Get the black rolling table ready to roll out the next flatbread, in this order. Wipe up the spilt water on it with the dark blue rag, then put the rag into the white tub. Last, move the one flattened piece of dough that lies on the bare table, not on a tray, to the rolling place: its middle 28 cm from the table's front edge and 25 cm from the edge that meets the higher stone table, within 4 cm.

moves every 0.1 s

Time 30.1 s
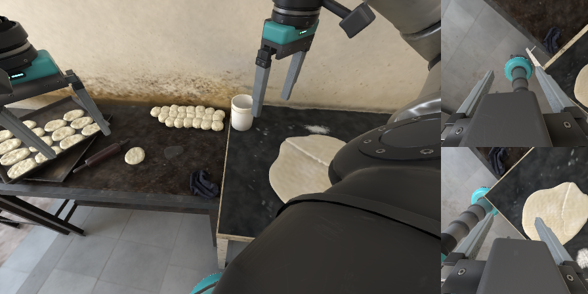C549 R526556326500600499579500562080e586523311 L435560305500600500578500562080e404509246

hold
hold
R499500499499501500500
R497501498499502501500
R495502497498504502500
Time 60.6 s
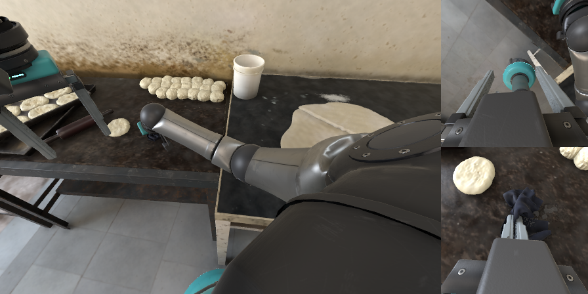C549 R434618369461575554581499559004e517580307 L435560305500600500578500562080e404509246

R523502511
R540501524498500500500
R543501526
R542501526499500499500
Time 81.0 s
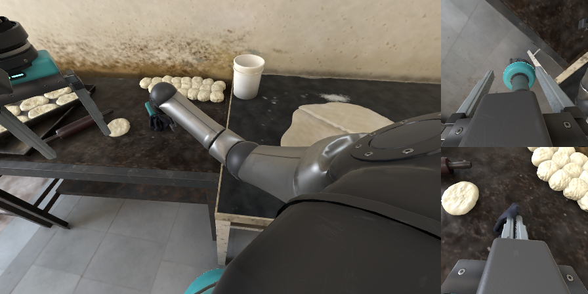C549 R438609384459571558581499558004e515578307 L435560305500600500578500562080e404509246

R492528507
R496520505
R499511502
hold
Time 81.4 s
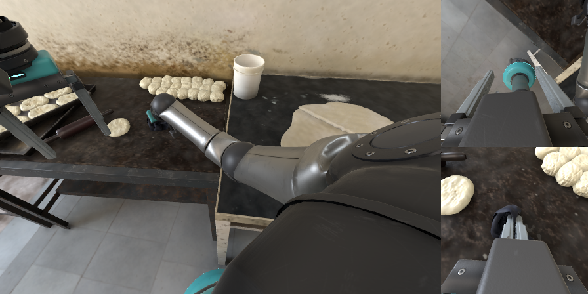C549 R436616386459570558581499558004e512578307 L435560305500600500578500562080e404509246

hold
hold
R502501502
R513501508500500501500
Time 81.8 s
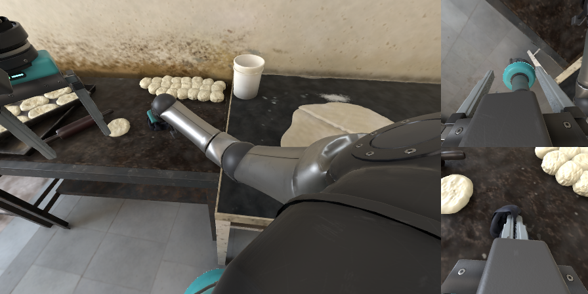C549 R437617386459570558581500558004e512578307 L435560305500600500578500562080e404509246

R524501515
R530501519500500501500
R526501516
R506502501
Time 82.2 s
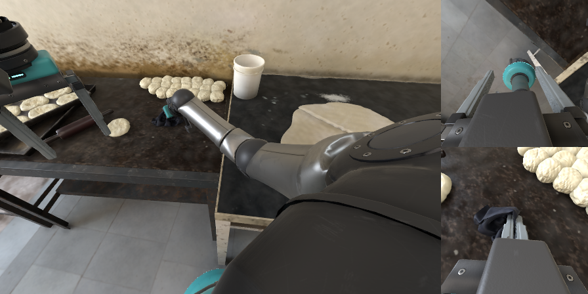C549 R448617392458570558581500558004e520578309 L435560305500600500578500562080e404509246

R485502486
R474502479
R477502480
R498502496
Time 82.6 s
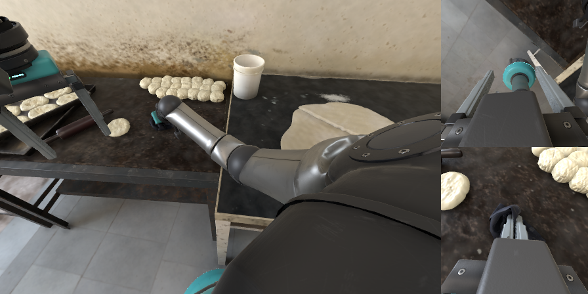C549 R439617385458569558581500558004e515579306 L435560305500600500578500562080e404509246

R521502513
R534502522
R533502520500500500500
R511503503
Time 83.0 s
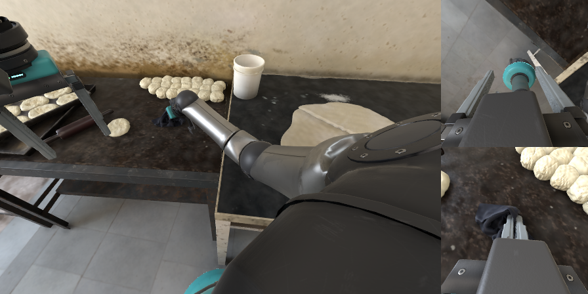C549 R451617392457569558581501558004e522579308 L435560305500600500578500562080e404509246

R487503486
R475503477
R477503479
R500503495
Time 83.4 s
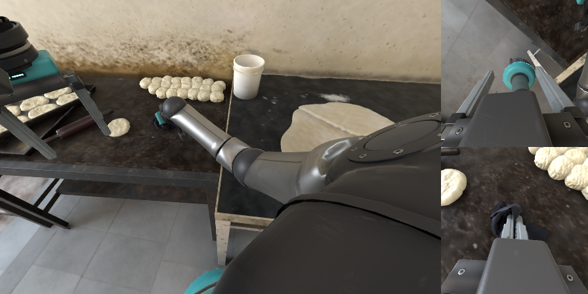C549 R442617385458569559581500558004e518581305 L435560305500600500578500562080e404509246

R523503512
R537503521
R535503520
R512503505
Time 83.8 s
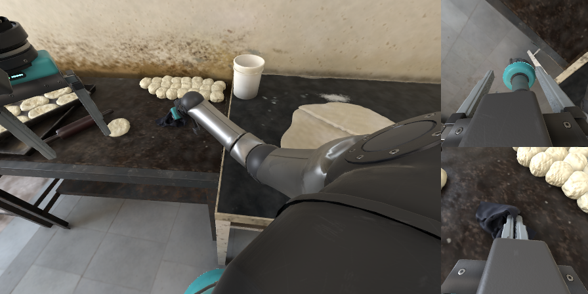C549 R455618392457569558581501558004e526581307 L435560305500600500578500562080e404509246

R489503488
R476503478
R478503479
R502503497
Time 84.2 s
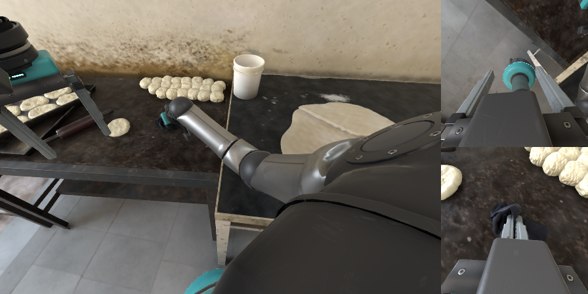C549 R447617385458569559581500558004e522583304 L435560305500600500578500562080e404509246

R528503516
R542503526499500499500
R541503526
R527503517
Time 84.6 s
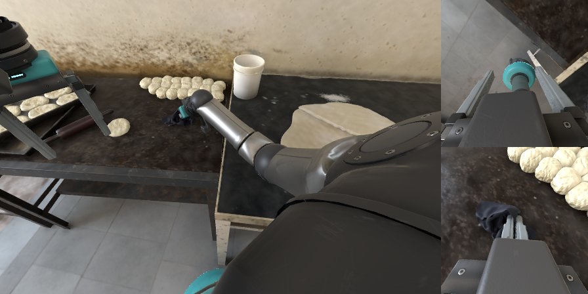C549 R462618394458570558581500558004e531581308 L435560305500600500578500562080e404509246

hold
hold
hold
R502492501499501499500
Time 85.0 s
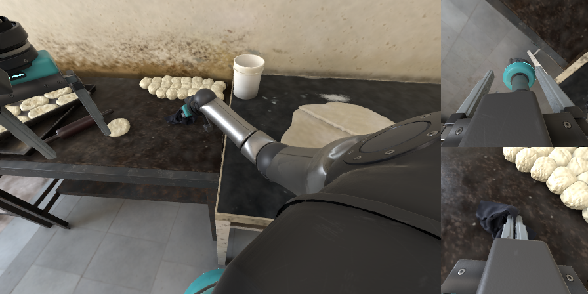C549 R463618394458570558581500558004e532580308 L435560305500600500578500562080e404509246

R504482501498503499500
R504467502497504499500
R504455501496505499500
R506447501495506498500
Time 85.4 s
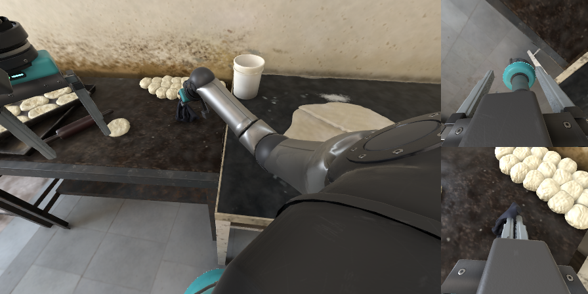C549 R465602395463573557585501553004e531577312 L435560305500600500578500562080e404509246

R508445502495507498500
R513444503494509498500
R518445504493511498500
R523446505491513497500
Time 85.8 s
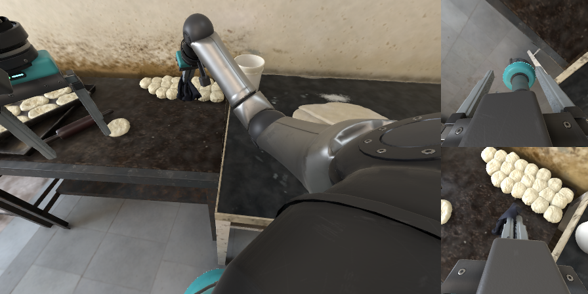C549 R472577396474579555592503539004e527567320 L435560305500600500578500562080e404509246

R529449507490514496500
R535454508490515496500
R541459509490515497500
R542467509491514497500
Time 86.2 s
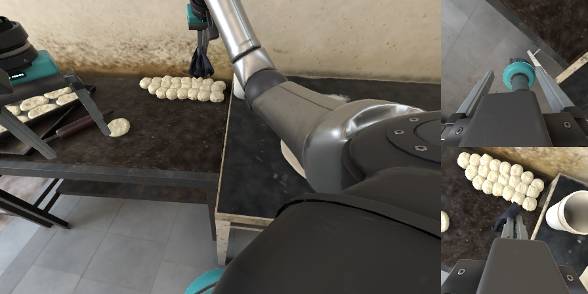C549 R488557400490588547598502517004e524549329 L435560305500600500578500562080e404509246

R540476509492513497500
R532485507494510497500
R521491505496506498500
R510496503
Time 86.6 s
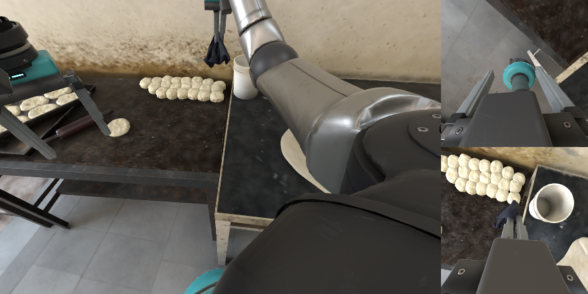C549 R500551403499592540600500504004e525538332 L435560305500600500578500562080e404509246

R503499501500501500500
hold
hold
hold
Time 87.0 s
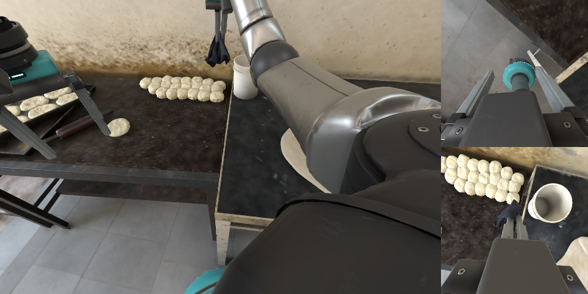C549 R500551403499592540600500504004e525538332 L435560305500600500578500562080e404509246

hold
R499499500
hold
hold
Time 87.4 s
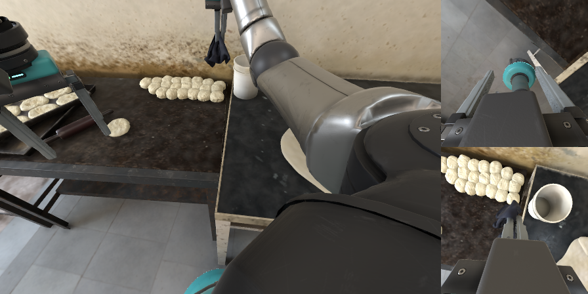C549 R500551403499592540600500504004e525538332 L435560305500600500578500562080e404509246

hold
hold
hold
hold
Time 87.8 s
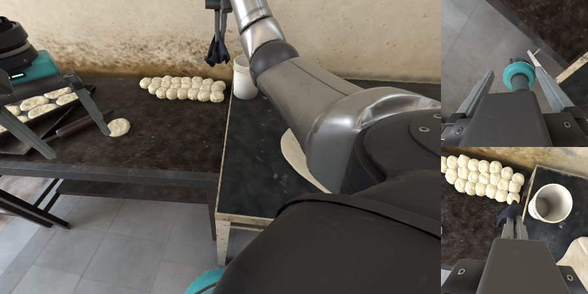C549 R500551403499592540600500504004e525538332 L435560305500600500578500562080e404509246

hold
hold
hold
hold
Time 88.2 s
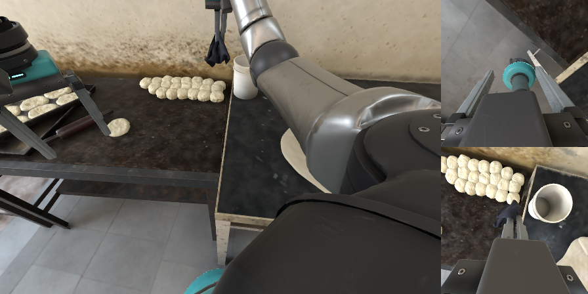C549 R500551403499592540600500504004e525538332 L435560305500600500578500562080e404509246

hold
hold
hold
hold
